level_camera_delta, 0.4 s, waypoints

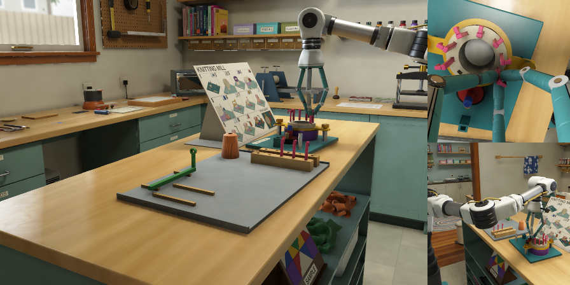R 323 198 1297, 4 100 -1, 60 -3 -80, 3, tips 0 -8 199, 8 5 199, -7 4 199. Camera 311, 0 23 97, 100 1 0

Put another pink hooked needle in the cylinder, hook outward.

R500509501500501500497t500506497i491495496m508495497
